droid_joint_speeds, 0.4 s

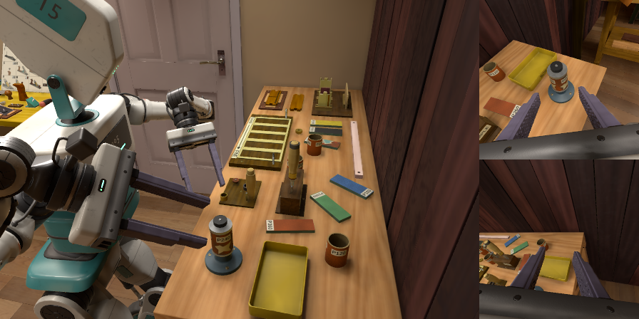R joints 40 86 13 119 -79 84 46, 434 -358 354, 78 28 -56, 3 -91 -41, 54. L joints 69 35 -51 135 -107 78 28, 376 -24 173, 33 -67 -67, -90 -44 0, 76. Torso joints 330. Base. Camera 538 -739 705, -8 84 -53, 100 7 -4

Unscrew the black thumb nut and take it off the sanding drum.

[0.60, -0.43, -0.82, -0.14, 0.12, 0.09, 0.31, 0.58, -0.01, 0.00, -0.01, 0.01, -0.01, -0.01, 0.00, 0.41, 0.005, 0.000, 0.000, 0.000]
